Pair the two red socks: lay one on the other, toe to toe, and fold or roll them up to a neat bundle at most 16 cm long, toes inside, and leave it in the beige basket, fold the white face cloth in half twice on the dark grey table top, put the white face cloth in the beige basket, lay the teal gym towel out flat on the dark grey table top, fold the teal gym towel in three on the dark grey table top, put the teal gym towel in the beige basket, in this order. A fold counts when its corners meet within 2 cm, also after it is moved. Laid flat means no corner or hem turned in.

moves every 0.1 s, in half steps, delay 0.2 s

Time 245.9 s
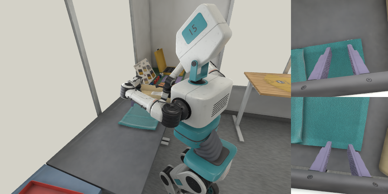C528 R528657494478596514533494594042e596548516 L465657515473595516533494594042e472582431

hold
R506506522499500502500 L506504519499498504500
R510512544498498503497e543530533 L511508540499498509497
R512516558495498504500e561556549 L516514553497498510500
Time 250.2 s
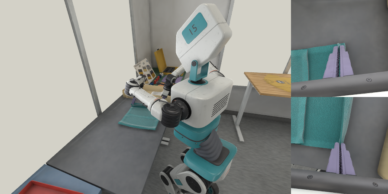C528 R527653495472596505530504595002e607559525 L464653514461592509530504595003e478581437

R468468403494498501500e437474465 L468468403496498495500e443470418
R470484405493498500500e435484463 L468484401493498495500e452482419
R469500406492498501500 L468500403492498497500e458492421
R468514408492500501500 L468514403492498497500e463502424
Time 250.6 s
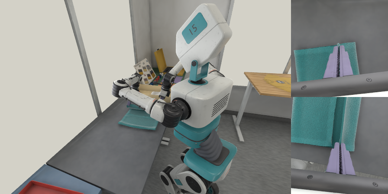C528 R520646474472596502530506595002e594552518 L457645494464593507530505595003e464573419

R471520410492498501500 L469520409494498498500e468506425
R476518424492498501500 L476520424494498498500e477504437
R482514443492500501500 L482516443
R489508470 L491508469496500499500
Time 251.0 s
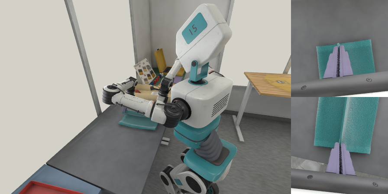C528 R514648454472596497529512595002e579552509 L451648473465594503529508595003e455572402

hold
hold
R502500501
hold
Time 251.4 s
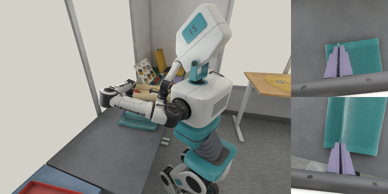C528 R512650449471596494529515595002e574553506 L449650468466594501529510595003e453573396

hold
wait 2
R497514488494498501500 L495514487494498501500
R491530474489498502500 L491530474489498502500
R489538470488498503500 L491538471486498502500
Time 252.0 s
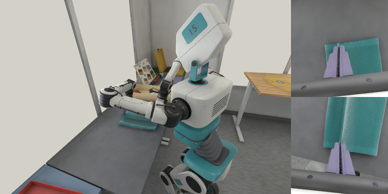C528 R512650448471596494529515595002e574553506 L449650467466594500529510595003e453573396

R491538474488498503500 L491538474487498501500
R494536481490498503500 L494536481490498500500
R495532487496500502535 L495532487493498500534
R495518487499500502500 L495518487
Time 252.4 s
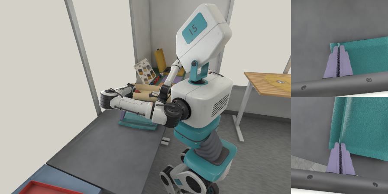C528 R510658443470594485527524593002e570560507 L447658461465593491527519594003e453576397

R494502484499500502540 L494504484500500500540
R494496481498500499540 L494498481500500500540
R494496481500500500528 L494496481500500500540
R496496482500500500500 L494496481500500500519
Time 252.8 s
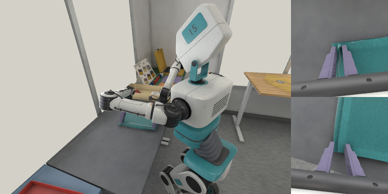C528 R509661439469594484526525593038e567563505 L446661458465593489526521594026e453578396

R494494484 L494496484
R495496489 L497498490
hold
hold
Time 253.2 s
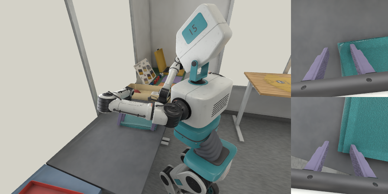C528 R507660435469594484527525593055e565563503 L445660454465593489526521594056e452578391

R500478503 L500476503e503482502
R503454510 L503454510
R509442531 L509440531
R516444553501500498500 L515442555500500497500
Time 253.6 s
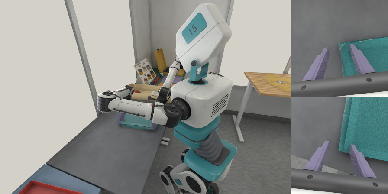C528 R508657436469594483527525593055e565562503 L445657455465593489526521594056e452576391

R525458572505498489500 L516458573503500490500
R533478580510498480503 L515478582507498480500
R537490586515498476500 L515490585510496475500
R538494584516496474500 L515494585510496475500
